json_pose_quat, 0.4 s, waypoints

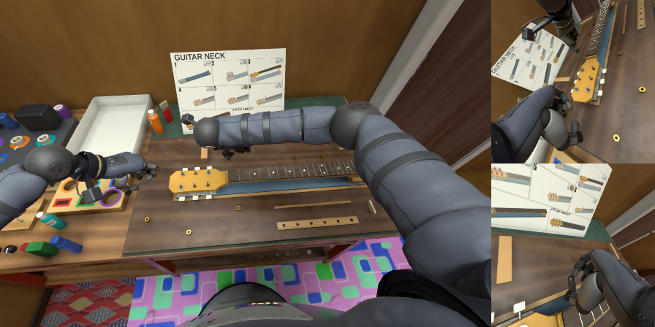R 562 -45 941, 0 1 -100, 69 -72 0, 3, tips 18 33 107, 19 58 109, 7 45 64, -10 42 58, -22 42 52. L 469 229 969, 0 0 -100, -62 79 0, 14, tips 17 -27 107, 18 -67 108, 7 -44 74, -10 -40 66, -21 -39 59. Base. Head -9 54. Camera 122 -11 1492, 58 -9 -81, -16 -99 0
{"right": {"position": [0.562, -0.045, 0.941], "rotation": [0.002, -0.928, -0.373, -0.003], "gripper": 0.003, "thumb": [0.018, 0.033, 0.107], "index": [0.019, 0.058, 0.109], "middle": [0.007, 0.045, 0.064], "ring": [-0.010, 0.042, 0.058], "little": [-0.022, 0.042, 0.052]}, "left": {"position": [0.469, 0.229, 0.969], "rotation": [0.003, -0.326, 0.945, 0.000], "gripper": 0.014, "thumb": [0.017, -0.027, 0.107], "index": [0.018, -0.067, 0.108], "middle": [0.007, -0.044, 0.074], "ring": [-0.010, -0.040, 0.066], "little": [-0.021, -0.039, 0.059]}, "base": [0.000, 0.000, 0.000], "head": [-0.157, 0.943]}

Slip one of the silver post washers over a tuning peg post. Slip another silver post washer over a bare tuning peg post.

{"right": {"position": [0.492, 0.030, 0.937], "rotation": [0.002, -0.895, -0.446, -0.001], "gripper": 0.000, "thumb": [0.018, 0.036, 0.105], "index": [0.019, 0.053, 0.106], "ring": [-0.010, 0.041, 0.058], "little": [-0.021, 0.042, 0.052]}, "left": {"position": [0.463, 0.260, 0.969], "rotation": [-0.001, -0.348, 0.937, 0.002]}}
